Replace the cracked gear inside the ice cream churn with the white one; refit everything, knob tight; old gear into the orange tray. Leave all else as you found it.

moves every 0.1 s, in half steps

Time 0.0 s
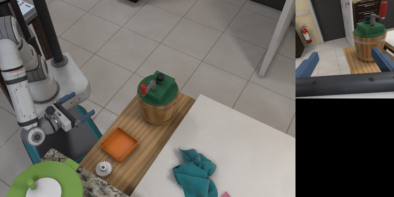C553 R435766444569514571571506430110e379688462

R500500500500500500460
R511494511500500500460
R528484526500500500460
R548466552
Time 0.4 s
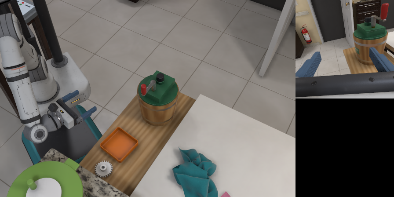C553 R439764448569514571571506430095e380687465

R561448573500500500460
R566436587492498499460
R565432593480492497460
R556442584458482495461
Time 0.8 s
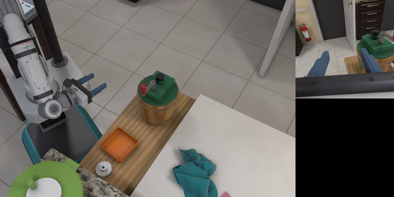C553 R452752465566519572574499433059e379682483

R545458570432472491500
R536472553413464487500
R535480543405460487500
R538484535405460487500
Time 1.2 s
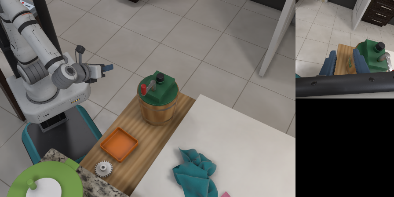C553 R460746476551557564586461466034e371679500

R540486529407462487500
R544488525407462487500
R551492520407462487500
R557500512407460487500
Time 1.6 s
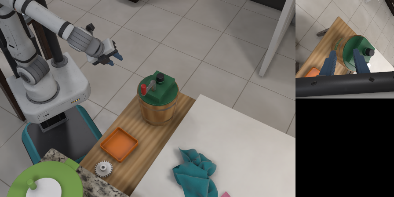C553 R470744481544585529584449521034e363679506

R562508505407460487500
R563518495407462487500
R561526485407462487500
R560532476413464489500
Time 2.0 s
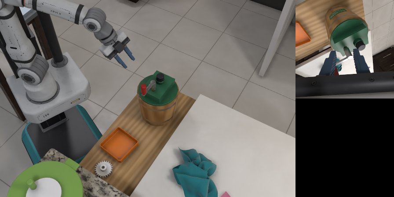C553 R482748479550585484567473569034e363679504

R558536472421468490500
R550540474440474492500
R540542477462484493500
R526532480482494497500
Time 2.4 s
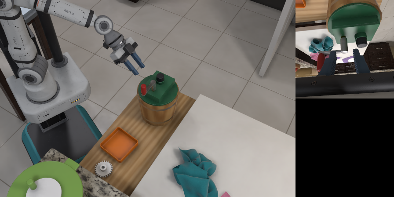C553 R492755475558572463554499584034e370679503

hold
R500504494498500500500
hold
hold
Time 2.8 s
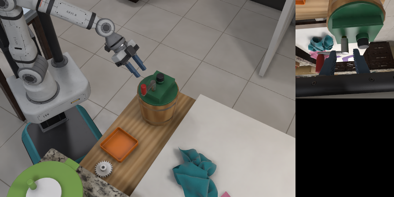C553 R493756474559572462554500584034e372679503

hold
R500504498
R515516491
R529532482500502502500
R540544475
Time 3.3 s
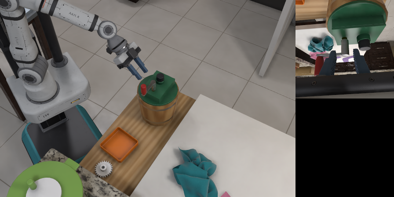C553 R496759472558572462555500584034e377680502

R542546475
R536542477
R529536482
R519524487
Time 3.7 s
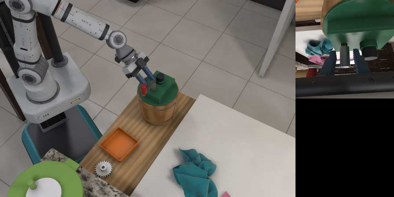C553 R503768467557572462555500584034e388681500

R513514491
R506506494
hold
hold
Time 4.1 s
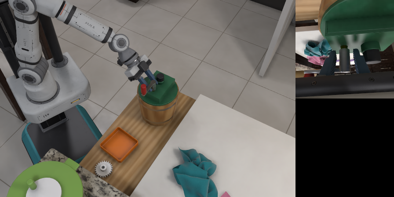C553 R505770466558572462555500584034e391682500

hold
R500500500500500500466
hold
hold
hold
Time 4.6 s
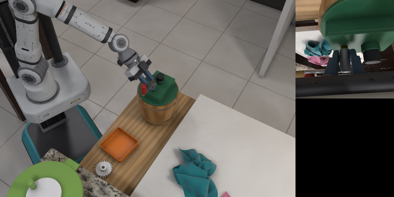C553 R505770466558572462555500584022e391682500

hold
hold
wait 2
R500478502
R500456500
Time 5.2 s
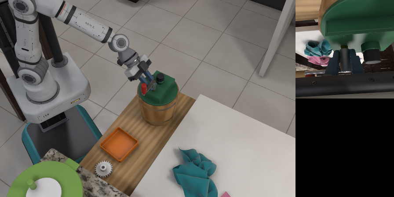C553 R505769466558572462555500584020e390682500

R496440496
R493444485502504502500
R475464458509522511500
R459490431518540521500
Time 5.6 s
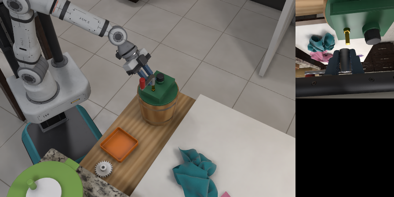C553 R503759463554575461559500580020e386681500

R452520422530560530500
R453540432538572535500
R458556449546580532500
R463564459550582526500
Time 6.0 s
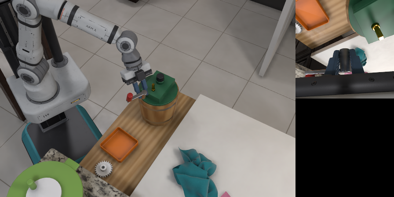C553 R494764450523590463586499552020e397684494

R470570470555582518500
R480574478555582510500
R487574487556582500500
R492574493557580492500
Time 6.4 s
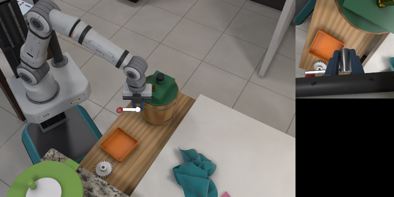C553 R489780444500600500599500489020e410690483

R500574500555580484500
R506574500552580478500
R512574503546580469500
R514572503541578463500
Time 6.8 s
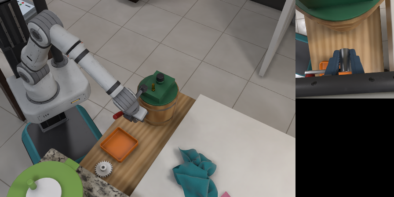C553 R490795444524592531578500437020e411694473

R516568503533574460500
R514564501527566464500
R512568501518552469500
R510576503510540475500
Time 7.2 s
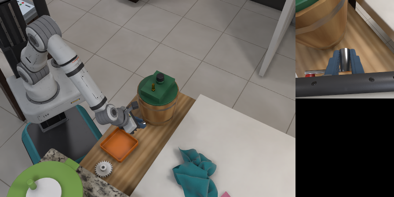C553 R493809444560575529542501409020e410696468

R506574504503526484500
R502562504500512494500
R500536504
hold
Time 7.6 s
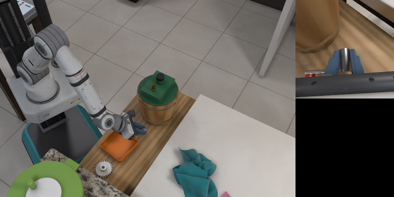C553 R494821445568570522531500405020e416701463

hold
hold
hold
R500502500
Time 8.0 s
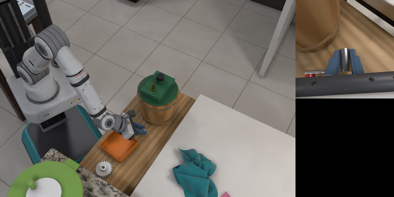C553 R494821445568570522531500405020e417701463

R500506500
R500508500
R500510500
R500510500
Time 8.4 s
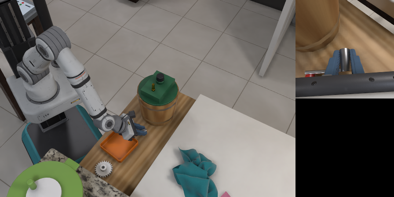C553 R494823445568570522531500405020e417702463

R500510500
R500510500
R498510502
R500498500
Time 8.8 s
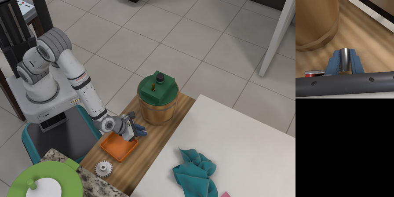C553 R494824445568570522531500405020e418703462

hold
hold
R498500502
hold
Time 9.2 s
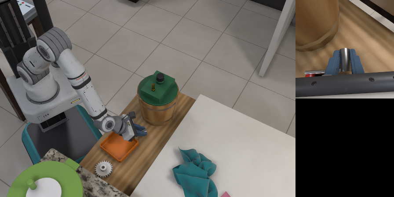C553 R494824445568570522531500405020e418703462

hold
R500500500500500500516
hold
hold
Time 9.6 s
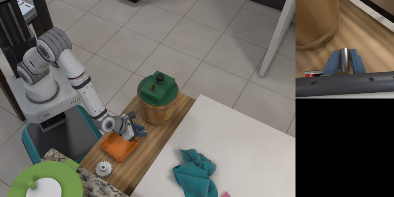C553 R494824445568570522531500405024e418703462

hold
hold
hold
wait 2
R500472500500500500506
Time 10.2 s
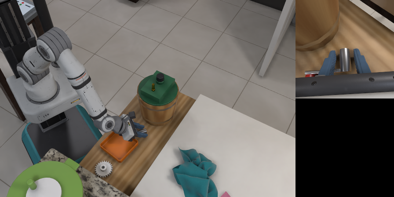C553 R494824445568570522531500405036e418703462

R498440498
R494404494498498506500
R491386491495494514500
R492376493492490523500
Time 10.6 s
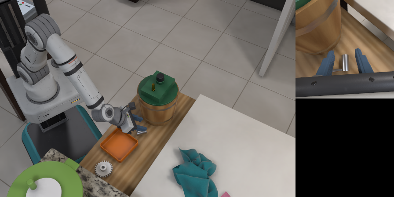C553 R493808444565573523533500406042e409694470

R494374500487486533500
R500372506485486539500
R503368512481486541500
R512370529481484541500
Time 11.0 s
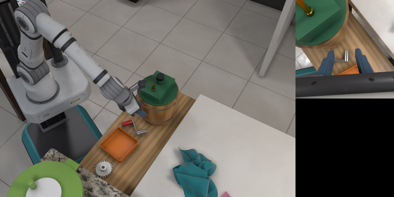C553 R493778446540590518543500410042e400687481

R525378546479484543500
R541400569479484543500
R554424588477484540500
R564458603479486535500
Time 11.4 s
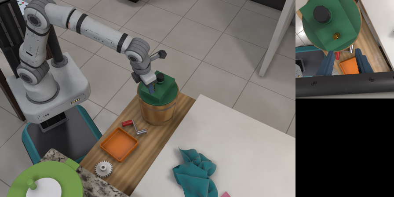C553 R501759460511599506552500415042e406688488

R568484607484488529500
R559502591491492519500
R543510567495496510500
R521508536
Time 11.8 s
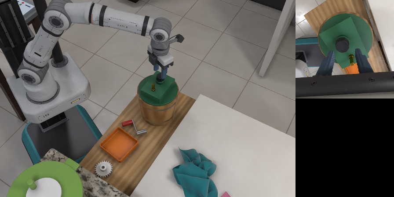C553 R512760477499600500556500417042e420694493

R507504515
hold
hold
R498516500
